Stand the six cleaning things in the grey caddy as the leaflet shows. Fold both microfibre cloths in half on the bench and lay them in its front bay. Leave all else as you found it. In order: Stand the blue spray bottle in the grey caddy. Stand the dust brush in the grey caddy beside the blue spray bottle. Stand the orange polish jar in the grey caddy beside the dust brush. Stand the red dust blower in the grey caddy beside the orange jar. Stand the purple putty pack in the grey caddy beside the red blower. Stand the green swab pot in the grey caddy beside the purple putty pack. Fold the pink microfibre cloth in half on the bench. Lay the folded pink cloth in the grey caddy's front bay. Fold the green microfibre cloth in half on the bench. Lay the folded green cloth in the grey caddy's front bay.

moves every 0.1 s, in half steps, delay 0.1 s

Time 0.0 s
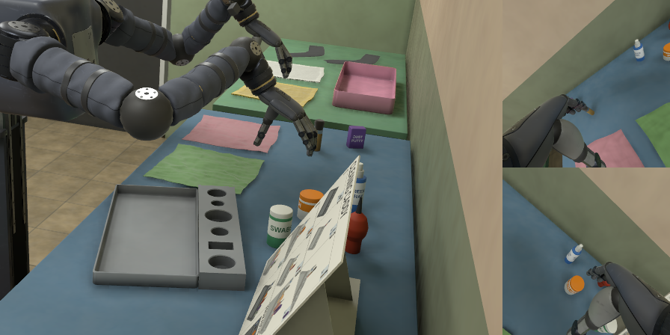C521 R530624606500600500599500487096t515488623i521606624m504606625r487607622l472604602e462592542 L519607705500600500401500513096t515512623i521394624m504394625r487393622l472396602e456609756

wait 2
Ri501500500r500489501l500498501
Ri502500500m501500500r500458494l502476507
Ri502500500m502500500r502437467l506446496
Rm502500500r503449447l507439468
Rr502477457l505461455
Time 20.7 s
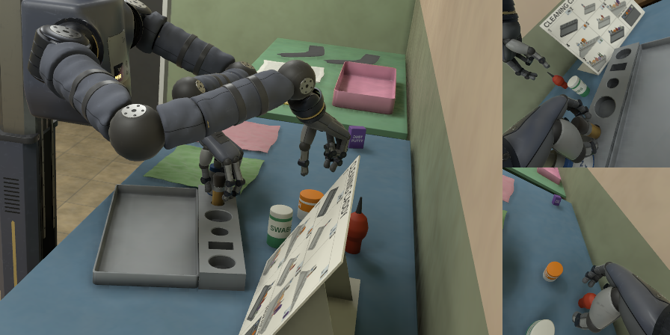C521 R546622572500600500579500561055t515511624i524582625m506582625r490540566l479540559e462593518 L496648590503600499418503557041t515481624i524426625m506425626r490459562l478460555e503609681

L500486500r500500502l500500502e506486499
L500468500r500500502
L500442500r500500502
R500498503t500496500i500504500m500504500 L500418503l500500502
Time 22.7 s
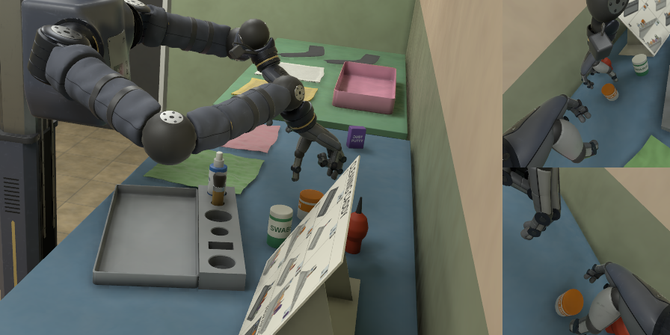C521 R549638600499600500591501542079t515500624i524594625m506594625r490540566l479540559e474599530 L529622637500600500416500553042t515482624i523425625m507425626r490460566l479461560e500595728

R501506498 L500500500
R500504500
hold
hold
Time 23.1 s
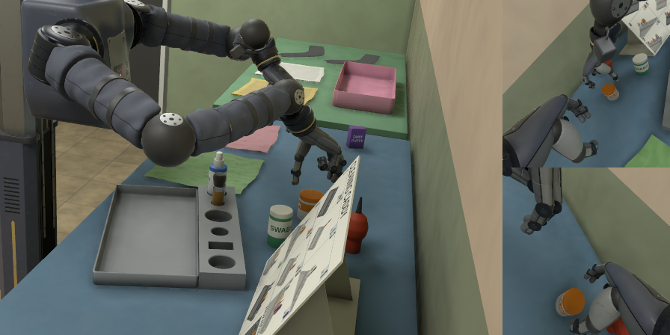C521 R549640600500600500591500542079t515500624i524594625m506594625r490540566l479540559e473599530 L529622638500600500415500553042t515482624i523425625m507425626r490460566l479461560e500595729

hold
R500512500
R500528500
R499544502
R499550502t500505500i500495500m500496500
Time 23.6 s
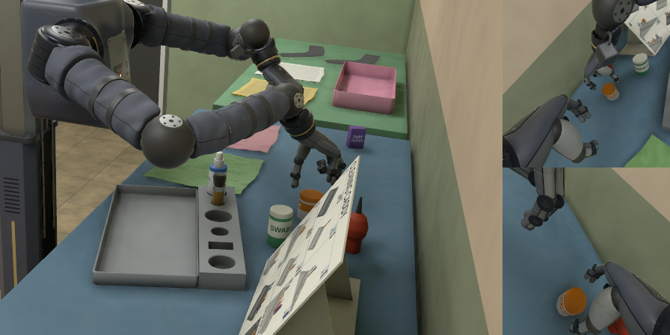C521 R549642600500600500591500542079t515500624i524594625m506594625r490540566l479540559e473601530 L529622638500600500415500553042t515482624i523425625m507425626r490460566l479461560e500595729

R500542500t500513500i500487500m500488500
R500526500t500513500i500487500m500488500
Rt500512500i500489500m500488500
R500502500t500504500i500498500m500499500
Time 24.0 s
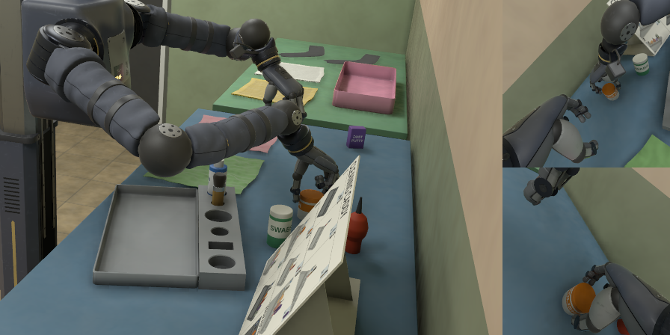C521 R549651600499600500591501542058t515510624i524582625m506584625r490540566l479540559e472605531 L529622637500600500415500553042t515482624i523425625m507425626r490460566l479461560e500595729

Rt500498500i500497500m500497500
R500500500t500501500i500499500
Rt500506500i499496500m500495499r500500498l500500499
Rt501511499i499495500m500495499r500500497l500500497
R500496500t501511499m500495499
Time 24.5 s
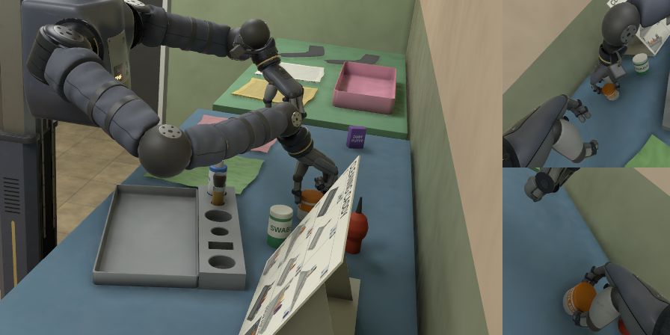C521 R549652600500600500591500542050t515514624i524578625m506579625r490540565l479540559e472605531 L529622637500600500415500553042t515482624i523425625m507425626r490460566l479461560e500595729

R500484500t501512499i500493499m500493499r500500497
R496468499i500492499r500500497l501501498
R476450488500496500500l501501498
R451442475500490500500i499494499r500500497l501501498
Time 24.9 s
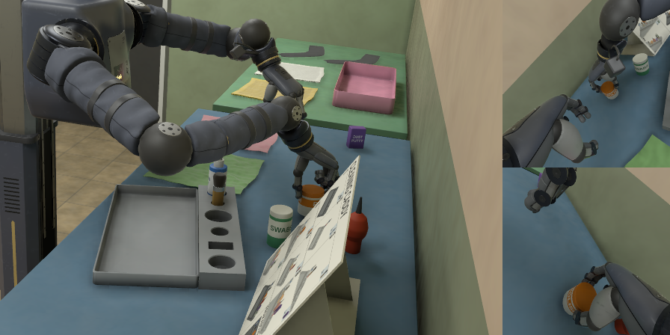C521 R548647600500600500590500543048t515514625i524577625m506578625r490540561l479540555e472604531 L529622638500600500415500553042t515482624i523425625m507425626r490460566l479461560e500595729

R428452465500486500500 L498498499
R412468456500484500500r500501497l500500498
R406476454500482500500e425478436
R406476454500480500500r500501498l500500498e419472438
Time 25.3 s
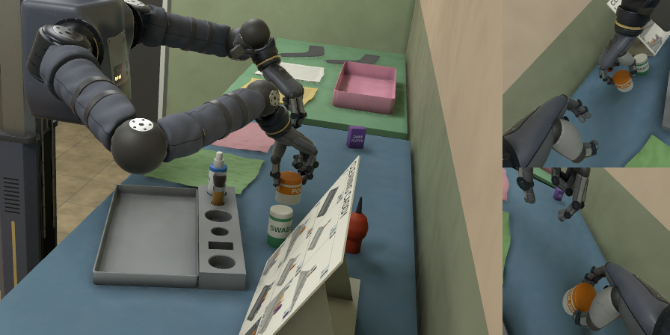C521 R532638592500600500586500552048t515514625i524577625m506578625r490541558l479541553e462599520 L529622637500600500415500553042t515482624i523425625m507425626r490460566l479461560e500595728

R406476454502480501500e413472445
R406478454500482503500e410470449
R407478452500482503500r500501499l500501499
R412480456499482502500
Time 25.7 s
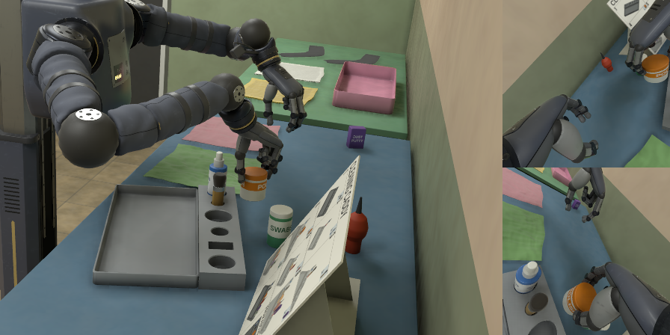C521 R512633582500600500578500563048t515514625i524577625m506578625r490541557l478541552e444593507 L529622637500600500415500553042t515482624i523425625m507425626r490460566l479461560e500595729

R428500465502486501500
R449520477502490501500
R473530486
R489528494499498502500
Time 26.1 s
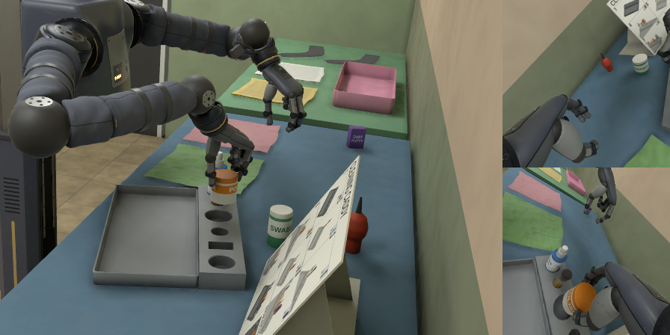C521 R498634575501600500571499570048t515514625i524577625m506577625r490542556l478542551e426588501 L529622637500600500415500553042t515482624i523425625m507425626r490460566l479461560e500595729

R498522499
R502514501
R500506500
R500502500
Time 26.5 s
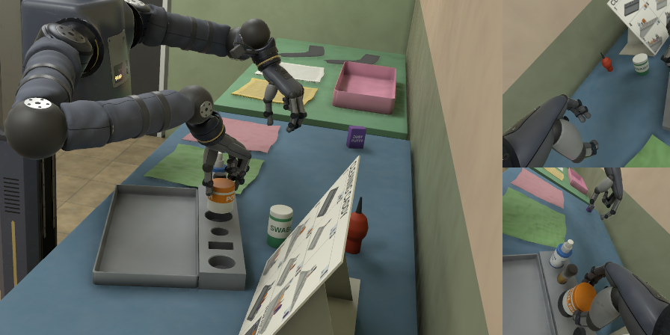C521 R498638575500600500571500570048t515514625i524577625m506577625r490542556l478542551e425589501 L529622637500600500415500553042t515482624i523425625m507425626r490460566l479461560e500595729

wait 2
Rt500513499r499501499
hold
R497500500
R497508500
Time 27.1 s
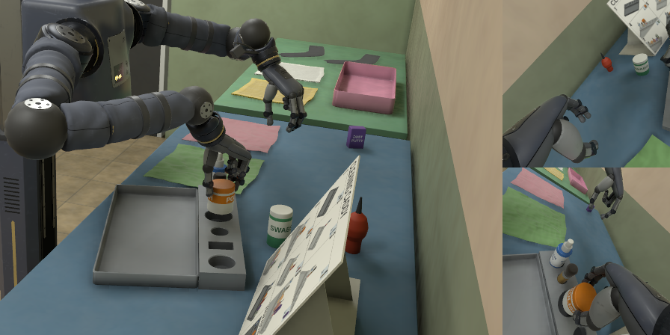C521 R498639574500600500571500570048t515514625i524577625m506578625r490543556l478542551e425589501 L529622637500600500415500553042t515482624i523425625m507425626r490460566l479461560e500595728

R496518502501500498500
R497520500
R497520500
R500522500
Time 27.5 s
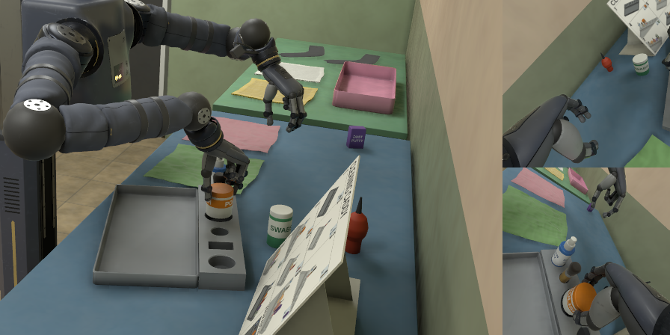C521 R497642575500600500571500570048t515514625i524577625m506578625r489543556l478542551e424590501 L529622637500600500415500553042t515482624i523425625m507425626r490460566l479461560e500595728

R500524500
R500524500
R499522502
R499512502
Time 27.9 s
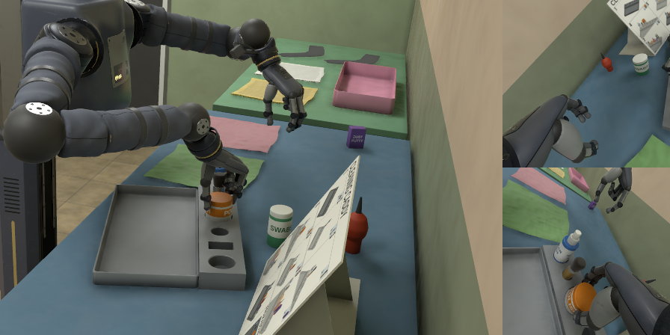C521 R497647575500600500571500570048t515514625i524577625m506578625r489543556l478542551e424591501 L529622637500600500415500553042t515482624i523425625m507425626r490460566l479461560e500595728

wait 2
R500502500t500506500i500497500m500497500
Rt501500500i500499500m500499500
Rt500499500i500502500m500501500
Rt500497500i500503500m500503500
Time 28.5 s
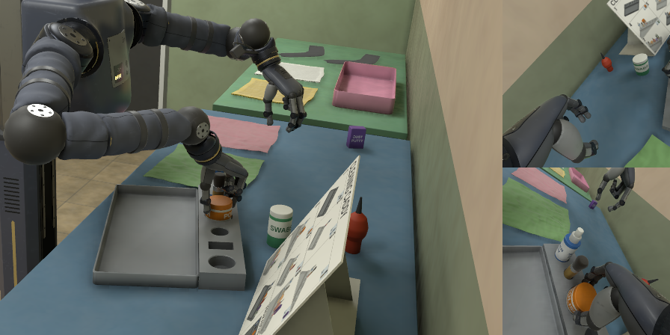C521 R497648575501600500571500570050t515513625i524577625m506578626r489543556l478542551e424592501 L529622637500600500415500553042t515482624i523425625m507425626r490460566l479461560e500595728

Rt500497500i500504500m500504500
Rt500493500i500508500m500508500r500499502l500499501
Rt500492500i500510500m500509500r501497503l501497503
Rr500498506l500499504
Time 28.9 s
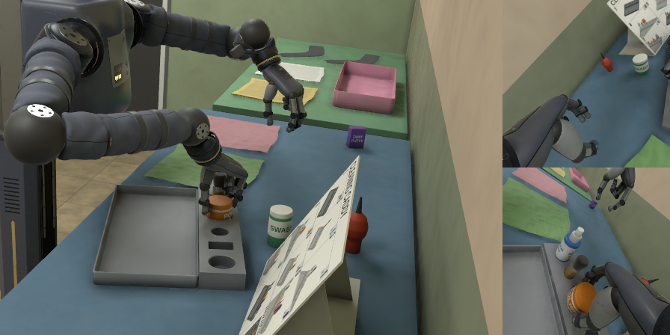C521 R497649575500600500571500570062t515508625i524584625m506585626r490542557l478541551e424592501 L529622637500600500415500553042t515482624i523425625m507425626r490460566l479461560e500595728

Rr500499504l500499503
Rl500501504
R500492500r500500502l501499504
R500478500t500501500r500500502l501499504
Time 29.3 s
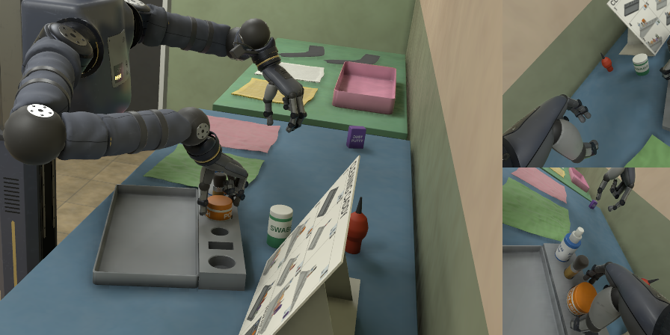C521 R497649575500600500571500570071t515503625i524590625m506589626r490540561l478540556e424592501 L529622637500600500415500553042t515482624i523425625m507425626r490460566l479461560e500595728

R508458499498502499500r500500502
R523438498498506499500r500500502
R546434494500512500500t500499500i500501500m500501500r500500502
R574448488502520501500r500500502
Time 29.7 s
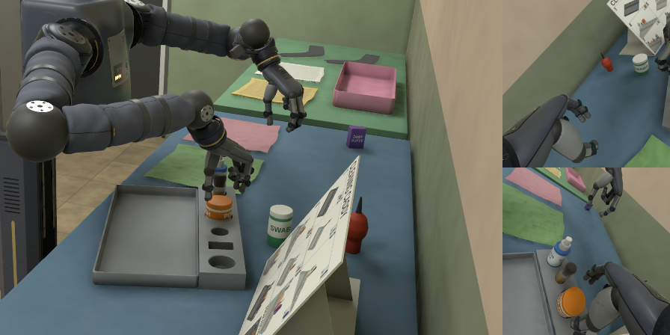C521 R501638574501600500573499568071t515504625i524590625m506590626r490540564l479539559e425590501 L529622637500600500415500553042t515482624i523425625m507425626r490460566l479461560e500595728

R594460486500526500500e567504516
R598466487500528500500
R598468487500528500500
R598468487500528500500
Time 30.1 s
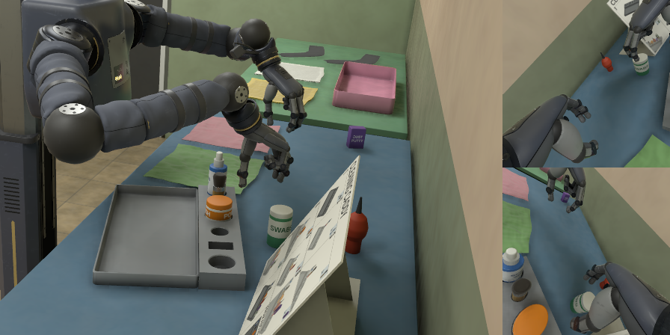C521 R520630571500600500585500553072t515503625i524591625m506590626r490540566l479539559e439591505 L529622637500600500415500553042t515482624i523425625m507425626r490460566l479461560e500595728

R598468485498528499500
R598468485498528499500
R599468486498528499500e571484540
R599468486500526500500
